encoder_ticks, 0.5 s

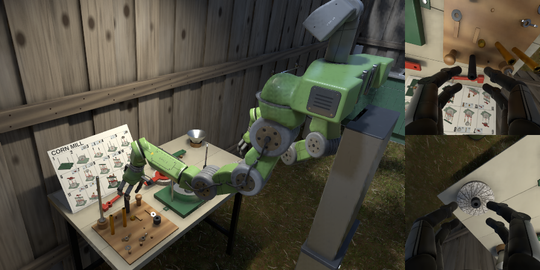R joints 25 -17 52 72 137 123 53, 457 -375 130, 12 -7 -99, 50 86 0, 52, tips 19 -34 147, 18 34 147, -18 34 147, -18 -34 147. L joints 9 15 30 56 30 -100 -54, 639 296 124, 28 7 -96, -25 97 0, 40, tips 19 28 147, 18 -28 146, -18 -28 146, -18 28 147. Torso joints 805. Base. Camera -198 866 932, 55 -69 -46, -76 -65 7
2331,1854,2641,2865,3605,3442,2649,52,19,-34,147,18,34,147,-18,34,147,-18,-34,147,2155,2215,2386,2686,2386,905,1436,40,19,28,147,18,-28,146,-18,-28,146,-18,28,147,805,0,0,2048

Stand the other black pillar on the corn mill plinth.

2331,1856,2632,2863,3613,3429,2657,52,18,-35,147,18,34,147,-18,34,147,-18,-34,147,2153,2220,2372,2651,2360,963,1414,40,19,28,147,18,-28,146,-18,-28,147,-18,28,146,810,0,0,2048
